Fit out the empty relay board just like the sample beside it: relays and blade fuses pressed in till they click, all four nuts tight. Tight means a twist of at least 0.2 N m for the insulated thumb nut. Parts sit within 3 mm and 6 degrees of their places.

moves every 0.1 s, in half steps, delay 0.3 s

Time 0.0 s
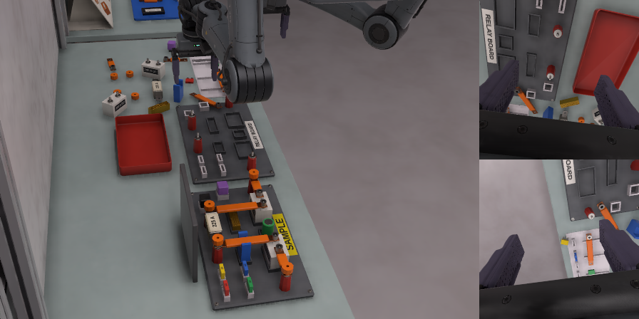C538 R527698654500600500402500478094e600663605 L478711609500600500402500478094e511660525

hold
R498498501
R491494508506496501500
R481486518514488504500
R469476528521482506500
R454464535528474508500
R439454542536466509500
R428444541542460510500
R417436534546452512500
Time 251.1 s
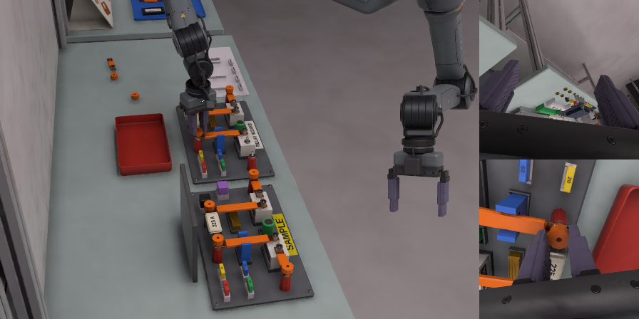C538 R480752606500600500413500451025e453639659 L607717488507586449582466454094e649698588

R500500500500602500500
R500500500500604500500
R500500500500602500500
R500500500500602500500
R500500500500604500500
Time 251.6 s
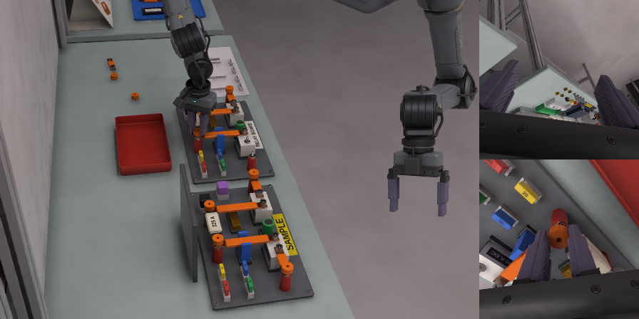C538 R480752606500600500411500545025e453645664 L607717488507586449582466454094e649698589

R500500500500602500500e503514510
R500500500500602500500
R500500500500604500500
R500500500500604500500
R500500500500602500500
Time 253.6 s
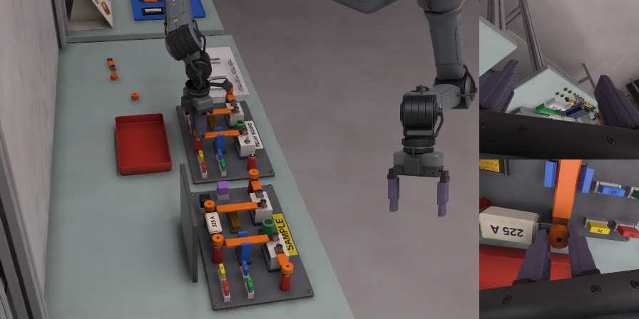C538 R480752606500600500552500414025e459660672 L607717488507586449582466454094e649698589

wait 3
R500498500500500500510
R500498500500500500505
hold
hold
R500500502500476500500
R500500502500436500500
R500498500500408500500
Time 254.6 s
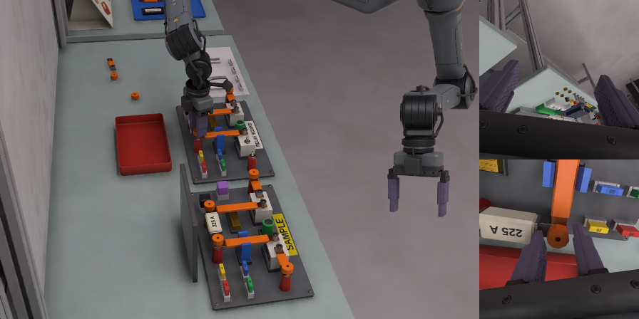C538 R480752605500600500552500414035e459660672 L607717488507586449582466454094e649698589

R498498498500398500500
R500500500500396500500e491478489
R500500500500398500500
R500500500500398500500
R500500500500396500500
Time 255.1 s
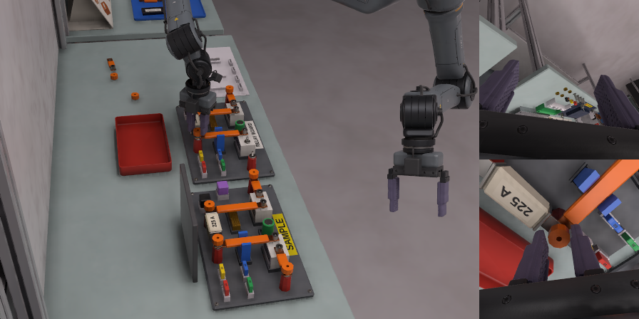C538 R480752606500600500595500469030e457658671 L607717488507586449582466454094e649698589

R500500500500396500500e492478487
R500500500500398500500
R500500500500398500500
R500500500500398500500
R500500500500398500500e494478487
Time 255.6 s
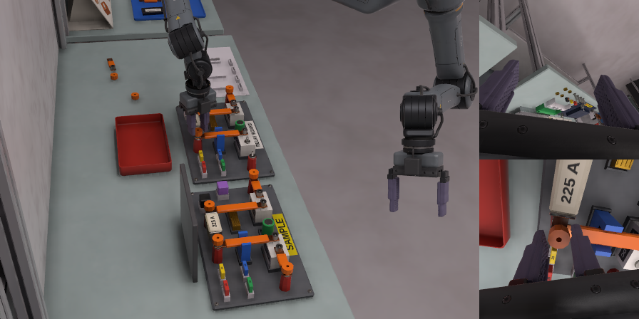C538 R480752606500600500572500570030e455651667 L607717488507586449582466454094e649698589

R500498500500398500500
R500498500500398500500
R500500500500396500500e496476484
R500500498500396500500
R500500498500398500500
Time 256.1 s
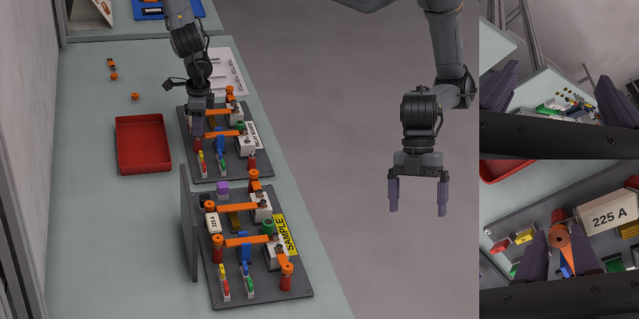C538 R480752606500600500492500600030e454647664 L607717488507586449582466454094e649698589

R500500502500398500500
R500500502500398500500e496472484
R500500500500398500500
R500500498500396500500
R500500500500398500500
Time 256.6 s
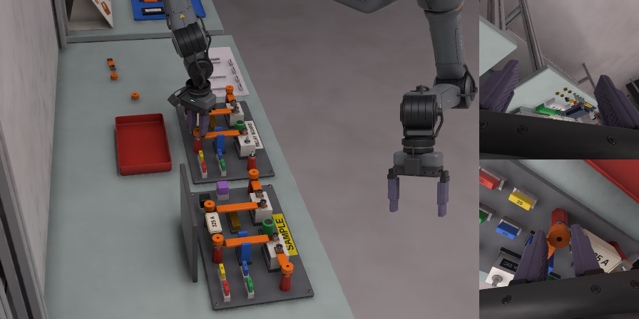C538 R480752606500600500408500540030e453639659 L607717488507586449582466454094e649698589

R500498500500398498500
R500498500500420498500e500494498
R500500500500462500500
hold
hold
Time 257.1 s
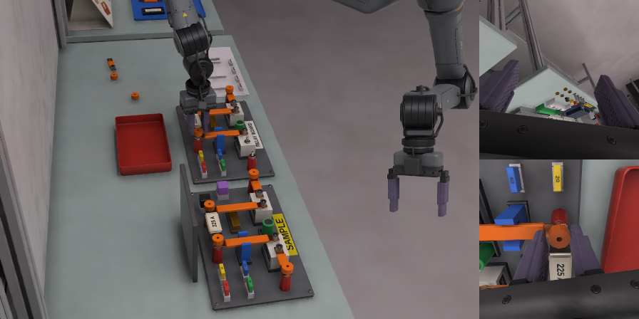C538 R480752606500600500410500456030e453634655 L607717488507586449582466454094e649698589

hold
hold
hold
R500502500
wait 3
R500500500500500500470
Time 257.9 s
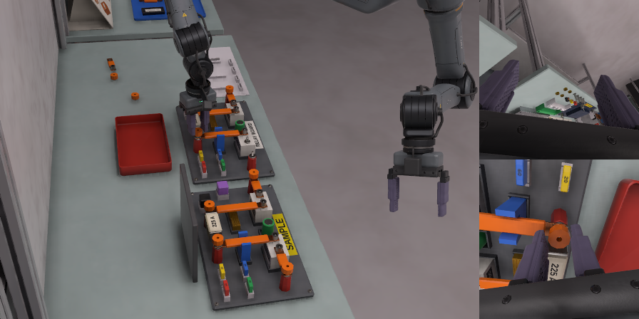C538 R480752606500600500414500449030e453634655 L607717488507586449582466454094e649698589

hold
hold
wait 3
R500500500500524500500
R500500500500566500500
R500500500500596500500
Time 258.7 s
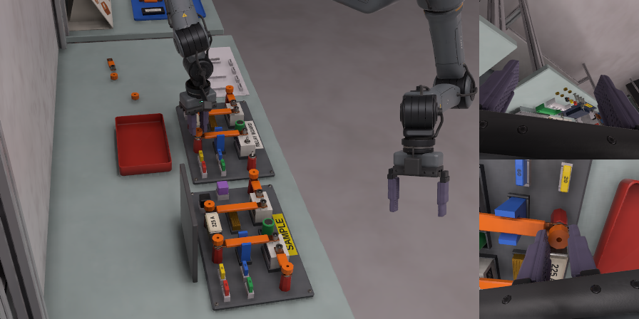C538 R480752606500600500414500449025e453635655 L607717488507586449582466454094e649698589

R500500500500606500500
R500500500500608500500
R500500500500606500500
R500500500500606500500e502520516
R500500500500608500500
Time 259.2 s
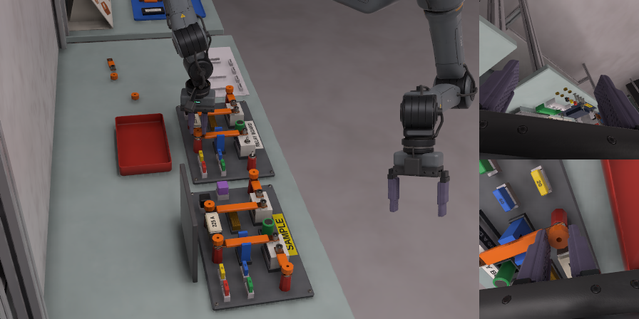C538 R480752606500600500400500510025e453640659 L607717488507586449582466454094e649698589

R500500500500608500500
R500500500500606500500
R500500500500606500500e504518512
R500500500500606500500
R500500500500606500500
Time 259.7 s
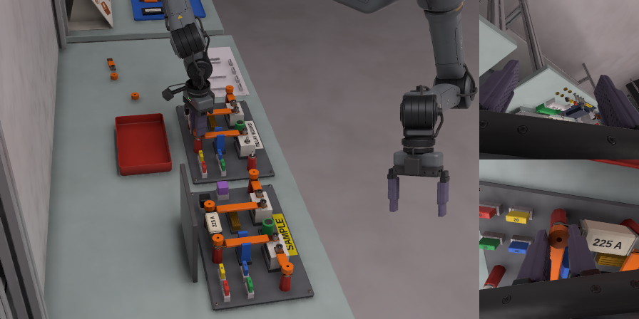C538 R480752606500600500456500590025e454646664 L607717488507586449582466454094e649698589

R500500500500608500500
R500500500500608500500
R500500500500606500500e505516509
R500500500500606500500
R500500500500606500500
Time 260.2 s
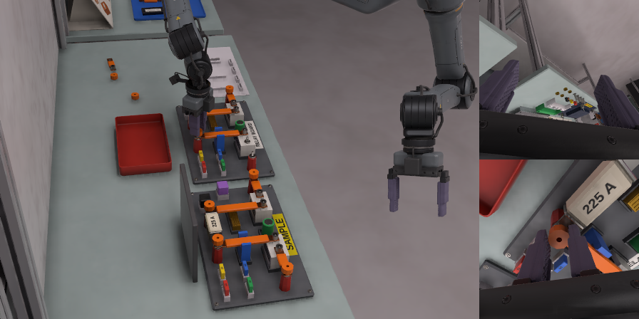C538 R480752606500600500553500585025e455652668 L607717488507586449582466454094e649698588

R500500500500606500500
R500500500500608500500e507516509
R500500500500584500500
R500500500500540500500
R500500500498512500500
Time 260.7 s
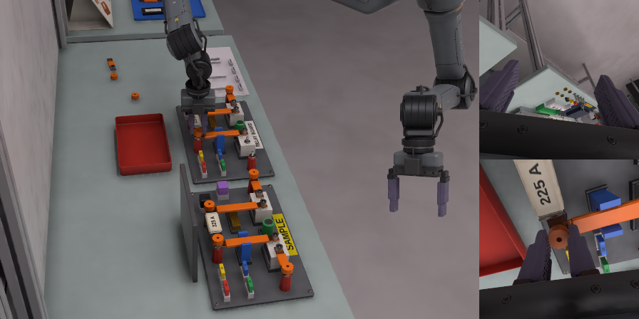C538 R480752606500600500600500500024e457658670 L607717488507586449582466454094e649698588

hold
hold
R500500500500502500510
R500500500500502500506
hold
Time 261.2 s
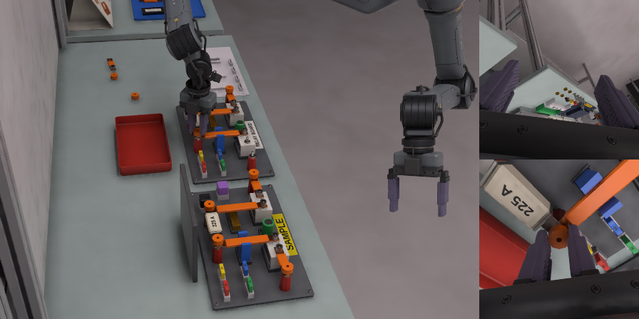C538 R480752606500600500593500463024e458659672 L607717488507586449582466454094e649698589

hold
hold
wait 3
R495474505500498500500e488478502
R488452516500494500500e479462513
R469456538500484500500
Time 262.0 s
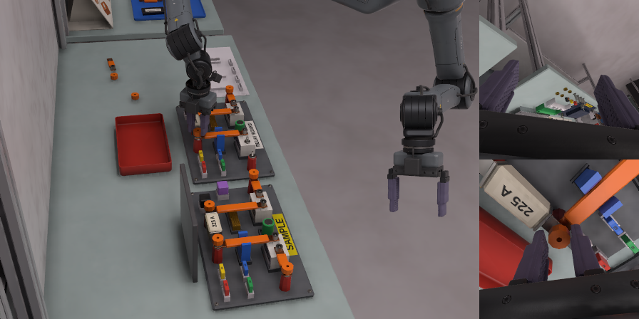C538 R480752606500600500593500462030e458659672 L607717488507586449582466454094e649698589

R452476565502470500500
R438494581502454500500
R433504587500442500500
R431512590500436500500
R431516591500434500500
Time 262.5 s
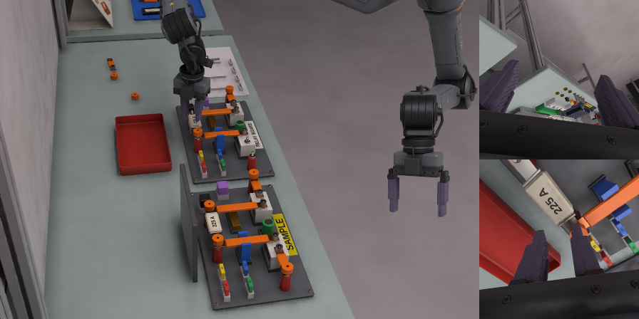C538 R473744614499600500597500475030e454651680 L607717488507586449582466454094e649698589

R431518590500434500500
R431518590500434500500
R429518588500434500500e509468555
R429520588500434500500
R431520588500436500500
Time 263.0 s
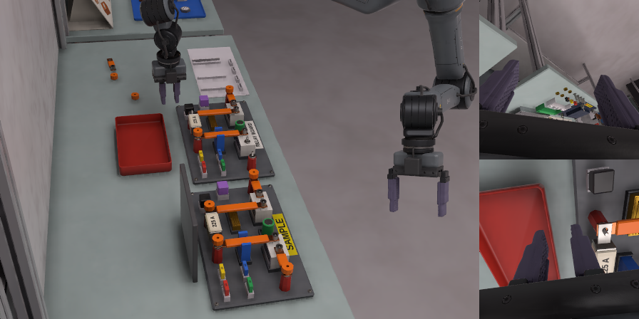C538 R453748641500600500592500539030e455642707 L607717488507586449582466454094e649698589

R433520589500436500500
R431520590500434500500
R429522590500434502500
R431522590500434502500
R433520589500434500500
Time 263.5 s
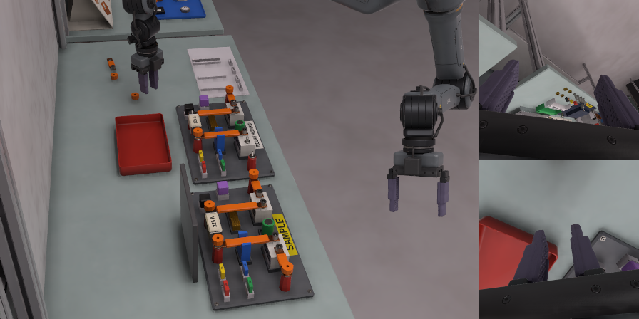C538 R435753663501600500558500582030e457637716 L607717488507586449582466454094e649698588

R431520590500434500500
R429520588500434502500
R431520588500434502500e491512477
R432518585500436500500
R441512574500444500500
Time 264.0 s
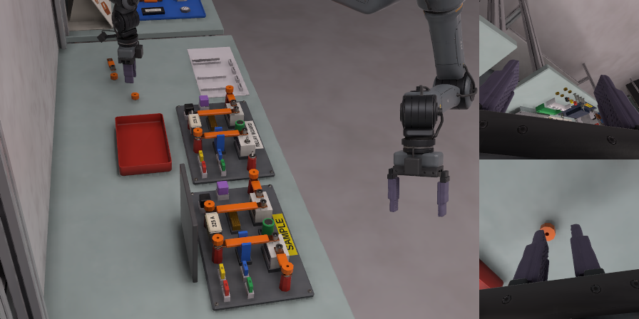C538 R416759688501600500499500600030e459637719 L607717488507586449582466454094e649698588

R455510560500456502500
R474504534500476502500
R491500511
R498500500
R500500500500500500500
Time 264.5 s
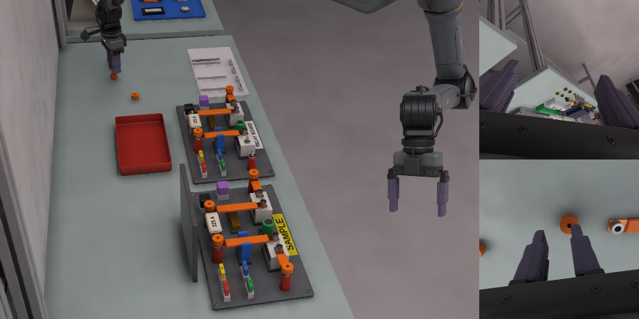C538 R399763709500600500447500585030e457643711 L607717488507586449582466454094e649698588

hold
R500500500
R500500500500500500509
hold
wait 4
R500504500
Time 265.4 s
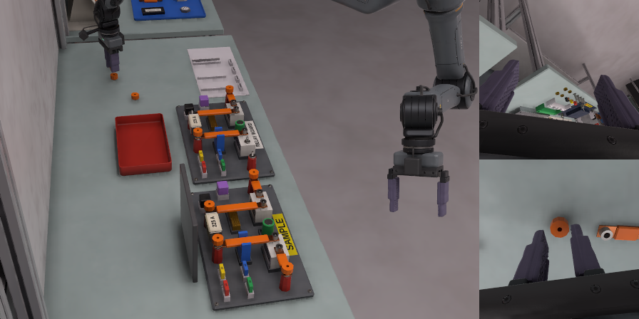C538 R398763711500600500444500583037e456643710 L607717488507586449582466454094e649698588

R500520502500502500500
R502536502500504500500
R502538500
R500528500
R500514500
hold
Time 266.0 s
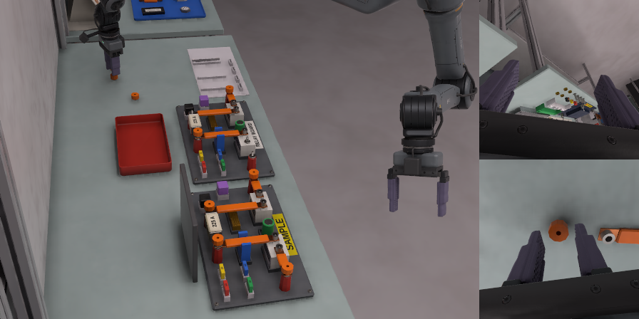C538 R398767711500600500446500584039e457647707 L607717488507586449582466454094e649698588

hold
R498500500
hold
hold
R500500500500500500461
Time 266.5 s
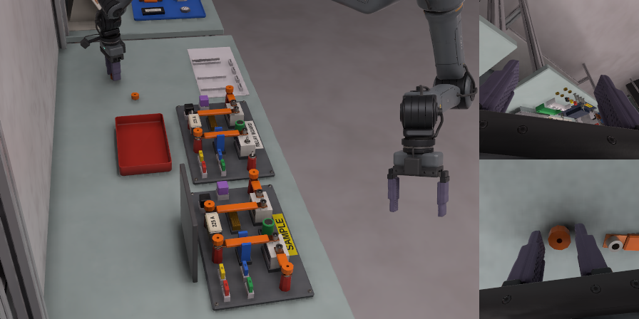C538 R398771711500600500446500584039e457652704 L607717488507586449582466454094e649698588

hold
hold
hold
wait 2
R502498500
R505480495
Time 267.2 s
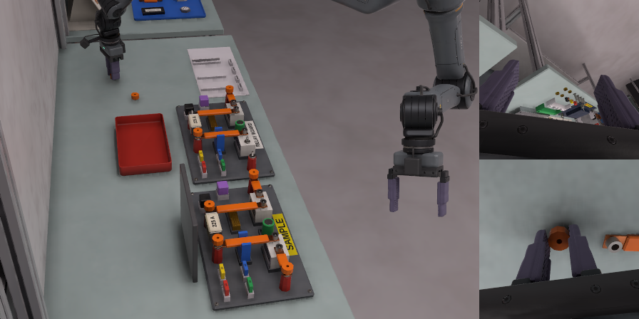C538 R398771711500600500446500584026e457652704 L607717488507586449582466454094e649698588

R513462488500496500500
R530456470500484500500
R553462445500468500500
R571468428500450498500
R579470421500438498500
